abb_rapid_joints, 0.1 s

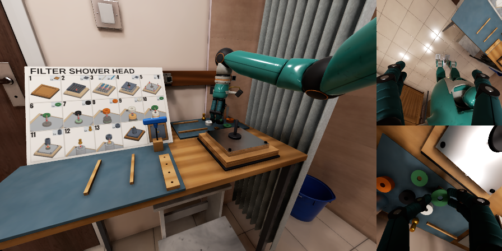R joints 24 65 10 79 62 -103 -105, 409 -590 60, 2 1 -100, -14 99 1, 29, tips 0 -23 145, 12 22 146, -12 23 146. L joints 122 78 -67 115 -53 101 -17, 342 184 389, 0 -7 -100, 4 -100 7, 126, tips 0 75 145, 12 -74 147, -12 -74 147. Torso joints 465. Base. Head -52 22. Camera 165 -73 252, 58 -73 -37, -78 -62 0
T_ROB_R: MoveAbsJ [24.0,65.2,9.7,79.0,61.8,-102.7,-105.2], vmax, fine, tool0;
T_ROB_R: g_MoveTo 28.8;
T_ROB_R: Set_thumb [0.0,-23.1,145.0];
T_ROB_R: Set_index [11.5,22.4,146.3];
T_ROB_R: Set_middle [-11.5,23.3,146.3];
T_ROB_L: MoveAbsJ [122.0,78.4,-67.0,115.4,-52.7,101.0,-16.6], vmax, fine, tool0;
T_ROB_L: g_MoveTo 126.1;
T_ROB_L: Set_thumb [0.0,75.1,145.4];
T_ROB_L: Set_index [11.5,-74.0,146.6];
T_ROB_L: Set_middle [-11.5,-74.0,146.6];
Set_torso [465.4];
Set_base [0.0,0.0,0.0];
Set_head [-51.6,21.9];

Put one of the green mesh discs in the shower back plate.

T_ROB_R: MoveAbsJ [18.4,73.5,9.3,86.8,73.0,-101.7,-98.2], vmax, fine, tool0;
T_ROB_R: g_MoveTo 13.9;
T_ROB_R: Set_thumb [0.0,-14.4,142.3];
T_ROB_R: Set_index [11.5,15.6,144.4];
T_ROB_R: Set_middle [-11.5,16.4,144.3];
T_ROB_L: MoveAbsJ [122.1,78.5,-67.0,115.5,-52.7,101.0,-16.5], vmax, fine, tool0;
Set_base [0.1,0.0,0.0];
